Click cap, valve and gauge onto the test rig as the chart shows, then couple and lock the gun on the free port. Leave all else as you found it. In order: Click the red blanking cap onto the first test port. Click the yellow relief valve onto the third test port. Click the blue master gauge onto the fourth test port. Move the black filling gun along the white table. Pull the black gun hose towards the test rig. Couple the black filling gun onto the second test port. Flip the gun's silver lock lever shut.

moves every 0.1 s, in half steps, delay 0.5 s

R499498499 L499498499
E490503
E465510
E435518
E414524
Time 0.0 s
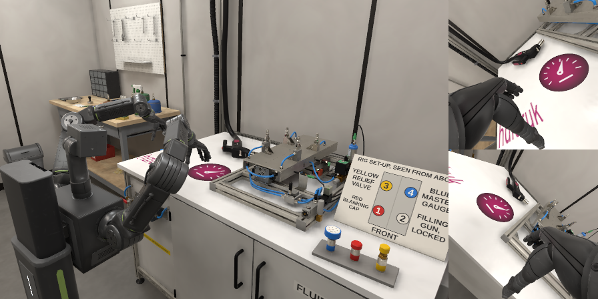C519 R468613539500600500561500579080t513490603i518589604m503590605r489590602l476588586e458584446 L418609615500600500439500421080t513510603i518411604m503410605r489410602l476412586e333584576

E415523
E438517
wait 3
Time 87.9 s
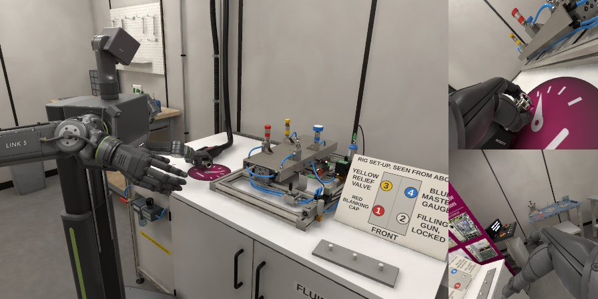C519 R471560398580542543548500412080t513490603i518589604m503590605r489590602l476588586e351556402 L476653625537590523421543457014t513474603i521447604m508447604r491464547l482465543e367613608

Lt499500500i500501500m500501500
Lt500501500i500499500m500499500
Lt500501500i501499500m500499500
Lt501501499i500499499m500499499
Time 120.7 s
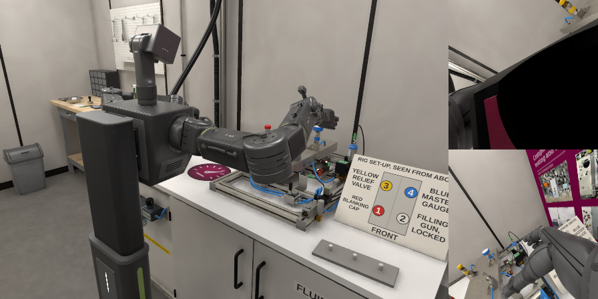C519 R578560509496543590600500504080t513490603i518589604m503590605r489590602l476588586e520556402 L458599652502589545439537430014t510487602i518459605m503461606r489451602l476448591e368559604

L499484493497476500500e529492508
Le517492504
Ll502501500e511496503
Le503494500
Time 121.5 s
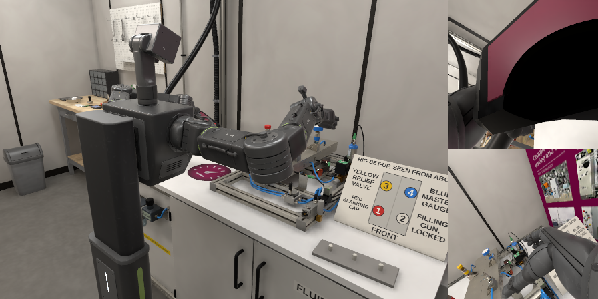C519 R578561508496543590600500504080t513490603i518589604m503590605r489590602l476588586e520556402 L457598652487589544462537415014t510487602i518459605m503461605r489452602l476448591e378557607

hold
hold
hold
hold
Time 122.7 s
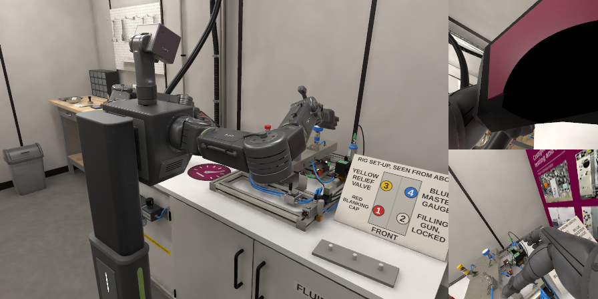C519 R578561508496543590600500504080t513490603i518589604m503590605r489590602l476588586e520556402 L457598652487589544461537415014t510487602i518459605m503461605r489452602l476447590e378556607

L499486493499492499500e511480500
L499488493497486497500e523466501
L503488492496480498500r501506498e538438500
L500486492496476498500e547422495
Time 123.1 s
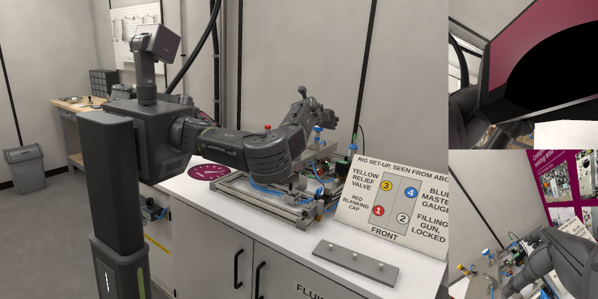C519 R578561509496543590600500504080t513490603i518589604m503590605r489590602l476588586e520556402 L457598652487589544462537415014t510487602i518459605m503461605r489452601l476447590e378556607

L499484493499474499500r501506498e554416491
L495482494499474499500t509451478e550424486
L493482495499476499500e546440491
L495482494497480497500r500505498e537454490
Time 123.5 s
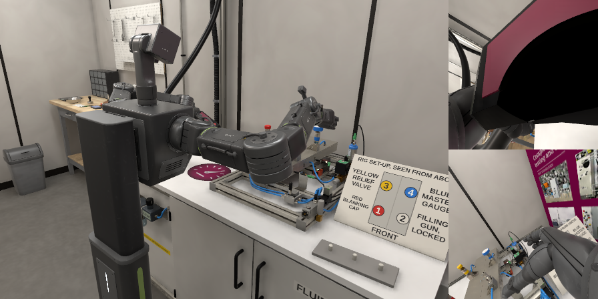C519 R578560509496543590600500504080t513490603i518589604m503590605r489590602l476588586e520556402 L457599652485589544466537413014t509487602i518459605m503461605r489451602l476447590e381552607

L497484494497486497500l502501501e524472494
L497486494e511486498
Ll501501501e503498500
hold
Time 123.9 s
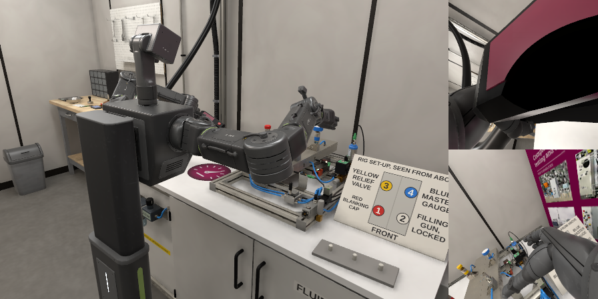C519 R578561508496543590600500504080t513490603i518589604m503590605r489590602l476588586e520556402 L457598652479588542477537410014t509487602i518459605m503461605r490451601l476447590e389540606

Ll501501501
Lr501505499
hold
hold
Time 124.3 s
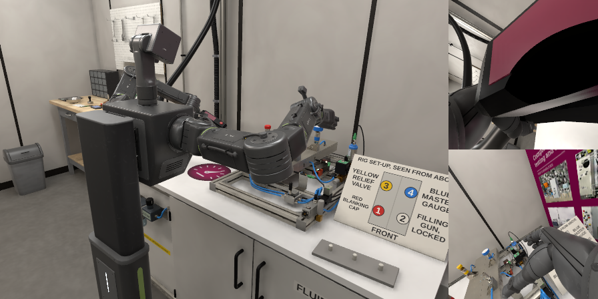C519 R578561508496543590600500504080t513490603i518589604m503590605r489590602l476588586e520556402 L457598652477588541481537409014t509487602i518459605m503461605r489451601l476446590e392537605

L500462492e499484496
L502436490e496468487
L505408487499494496500e498450480
L506392486e498442474
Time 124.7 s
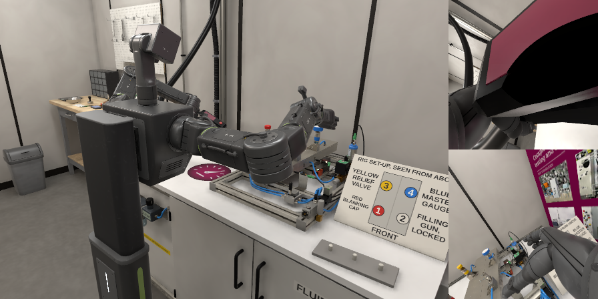C519 R578561508496543590600500504080t513490603i518589604m503590605r489590602l476588586e520556402 L457598652477588541481537409014t509487602i518459605m503461605r490451601l476446590e392537605

L506386486e497440470
L506384486497494497500e500442470
L506384486e497444470
L506384489e501446466
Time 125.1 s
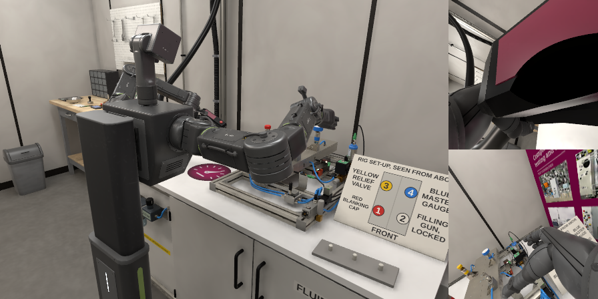C519 R578561509496543590600500504080t513490603i518589604m503590605r489590602l476588586e520556402 L457592652477588541481537409014t509487602i518459605m503462605r490451601l476446590e391533603

L506384486e501450466
L505386487499496499500r500504499e506452465
L506386486499496499500r500504499e507452463
L505388487r500503499e510456464
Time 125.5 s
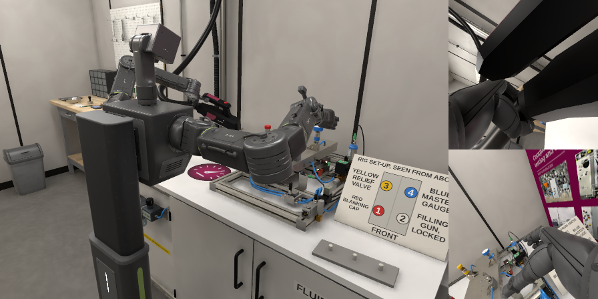C519 R578561508496542590600500504080t513490603i518589604m503590605r489590602l476588586e520556402 L458575650477589540483537409014t509487602i518459605m503462605r490452601l476446590e391524598

L506402489t509453479l500501500e510464469
L505422490m501510494r500502500l500501500e508472476
L503448492497498500500i495529482e506484486
Ll500501500e505492493
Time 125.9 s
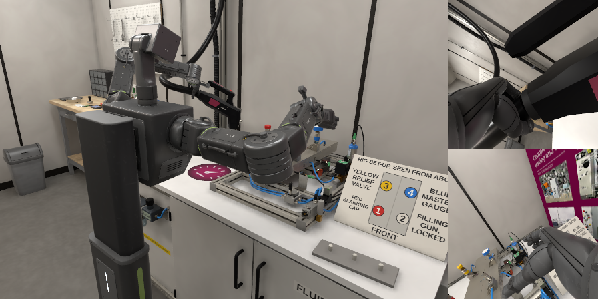C519 R578561508496543590600500504080t513490603i518589604m503590605r489590602l476588586e520556402 L459558649477589540485537408011t509485602i518459605m504464603r490456600l477447591e391516592

Lr500502500
hold
L497488494499500501500l500501500
Lr501502499
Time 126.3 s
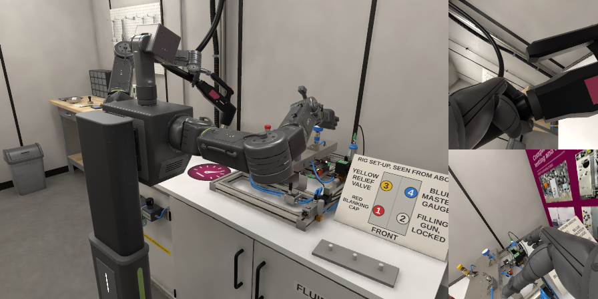C519 R578561508496542590600500504080t513490603i518589604m503590605r489590602l476588586e520556402 L460546648477589540486537408010t509485602i518458605m504466602r490458600l477448591e393511588

hold
Ll501502500
hold
hold
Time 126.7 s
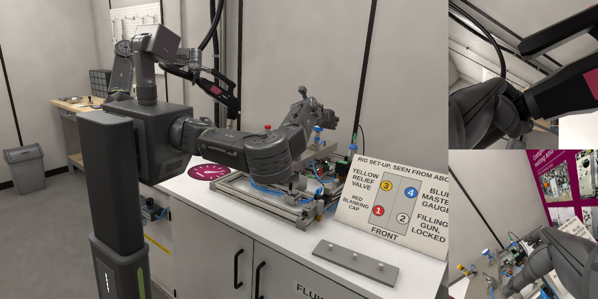C519 R578561508496543590600500504080t513490603i518589604m503590605r489590602l476588586e520556402 L460546648477589539486537408010t509485602i518458605m504465603r490459600l477448591e393510588

Ll500501500
hold
Ll500501500
Ll500501500
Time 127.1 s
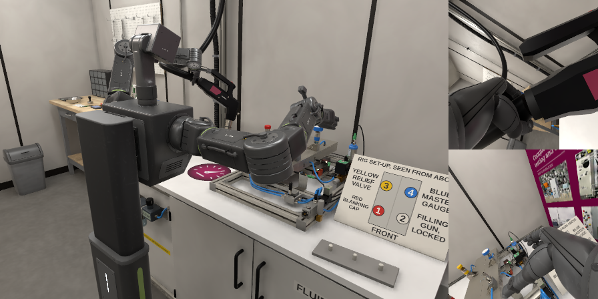C519 R578561508496543590600500504080t513490603i518589604m503590605r489590602l476588586e520556402 L460546648476589540486537408010t509485602i518458605m504466603r491461599l477450591e393510587

hold
hold
Ll501502500
hold
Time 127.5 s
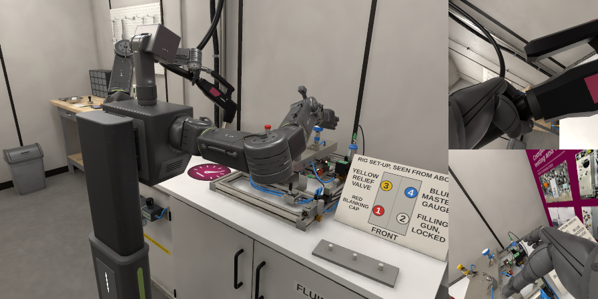C519 R578561508496543590600500504080t513490603i518589604m503590605r489590602l476588586e520556402 L460546648476589540486537408010t509484602i518458605m504466603r491461599l477451591e393510587

hold
Ll501502499
hold
hold
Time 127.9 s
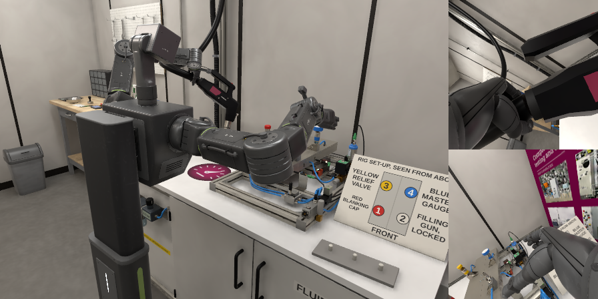C519 R578561508496543590600500504080t513490603i518589604m503590605r489590602l476588586e520556402 L460546648477589540486537408010t509484602i518458605m504466603r491461599l477450592e393510587

hold
hold
hold
hold
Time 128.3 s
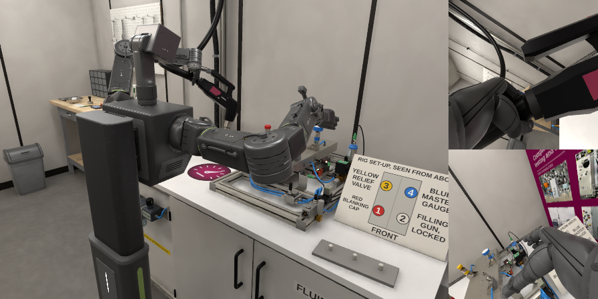C519 R578561508496543590600500504080t513490603i518589604m503590605r489590602l476588586e520556402 L460546648477589540486537408010t509484602i518458605m504466603r491461599l477452591e393510587

hold
hold
hold
hold
